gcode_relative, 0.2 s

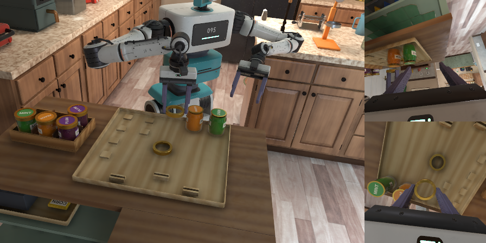R 356 -321 1024, 0 0 -100, -55 -84 0, 70. L 438 -36 1047, 48 -74 -47, 84 55 0, 95. Base. Camera 1176 -938 1636, -66 52 -54, 58 81 8

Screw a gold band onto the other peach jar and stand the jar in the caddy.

T1 G91 G1 X0.9 Y25.7 Z2.0 A-0.2 B-0.3 C18.9 S60.5
